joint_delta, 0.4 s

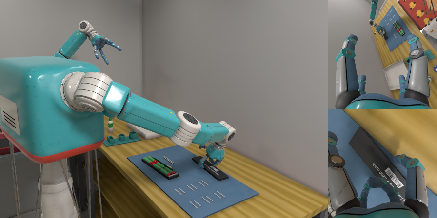R joints 52 35 -46 40 87 -66 110, 596 -302 29, 13 39 -91, -29 -86 -42, 67, tips 0 -98 106, 40 0 123, 0 -17 79, -39 0 124. L joints 56 64 -5 89 -61 97 -142, 460 298 507, 14 -81 -57, -97 0 -25, 126, tips 0 73 123, 73 0 123, 0 -73 123, -73 0 123. Torso joints 522. Camera -359 -981 619, 67 69 -27, 72 -69 1

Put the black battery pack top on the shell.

R500490501481499506488499t500500499i500500500m500500500r500500500
